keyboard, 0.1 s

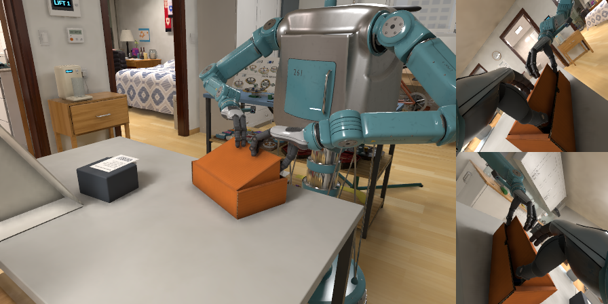R 37 301 897, 7 86 -50, 8 -51 -86, 65, tips 15 7 125, 21 87 125, 4 86 125. L 108 303 786, -42 86 27, 75 50 -44, 62, tips 16 -9 125, 21 -87 126, 4 -84 125. Base. Camera 415, 0 34 94, 100 -1 0

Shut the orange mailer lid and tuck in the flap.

R> d3 f3 w1 i3 e1 j1 x1 L> d2 f2 w2 k2 q1 l2 x1
